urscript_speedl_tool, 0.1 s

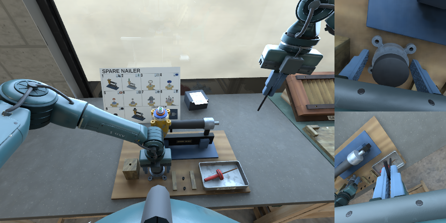R 304 241 355, -1 100 0, 94 1 -34, 4. L -41 566 268, 0 100 1, 100 0 5, 78. Base. Head -3 42. Camera 594, 0 67 74, 100 0 0

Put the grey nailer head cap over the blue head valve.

speedl(in_tool([0.000, 0.000, 0.000, 0.00, 0.00, 0.00]), a=5) # right
rq_move(254) # right
speedl(in_tool([0.000, 0.000, 0.000, 0.00, 0.00, 0.00]), a=5) # left
rq_move(86) # left
set_base([0.000, 0.000, 0.00])
set_head([0.00, 0.00])
